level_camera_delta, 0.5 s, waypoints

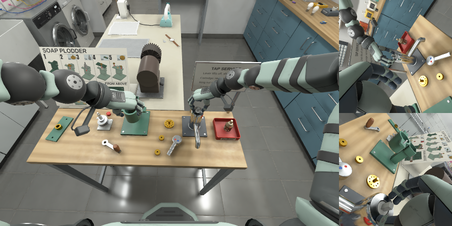R 123 502 401, 0 100 1, -96 -1 29, 31, tips 15 17 105, 20 61 105, 5 61 105, -9 33 55. L -128 386 288, -7 96 28, -97 0 -24, 40, tips 13 -13 105, 20 -65 105, 5 -66 105, -8 -33 55. Base. Head 0 53. Camera 645, 0 80 60, 100 0 0

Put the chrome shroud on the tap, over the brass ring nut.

R501491498498500501499t498501499i500499501m500500500r500500499 L500499498500500500501t500501500m500500500r500500499 B499500500
